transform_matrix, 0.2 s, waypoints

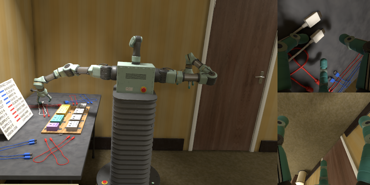R 231 -473 275, 0 0 -100, 100 0 0, 142, tips 0 -82 147, 71 41 147, -71 41 147. L 361 790 37, 57 3 -82, 76 37 54, 70, tips 0 43 145, 37 -22 146, -37 -22 146. Base. Camera -1632 123 719, 96 -9 -27, -8 -99 7
right matrix: -0.001 1.000 -0.002 0.231 1.000 0.001 -0.001 -0.473 -0.001 -0.002 -1.000 0.275; gripper: 0.142; thumb: 0.000 -0.082 0.147; index: 0.071 0.041 0.147; middle: -0.071 0.041 0.147
left matrix: -0.322 0.756 0.570 0.361 0.927 0.373 0.029 0.790 -0.191 0.538 -0.821 0.037; gripper: 0.070; thumb: 0.000 0.043 0.145; index: 0.037 -0.022 0.146; middle: -0.037 -0.022 0.146
base: 0.000 0.000 0.000

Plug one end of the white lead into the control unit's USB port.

right matrix: -0.001 1.000 -0.003 0.232 1.000 0.001 -0.001 -0.473 -0.001 -0.003 -1.000 0.274
left matrix: -0.323 0.753 0.573 0.359 0.927 0.374 0.032 0.795 -0.190 0.541 -0.819 0.032; thumb: 0.000 0.043 0.146
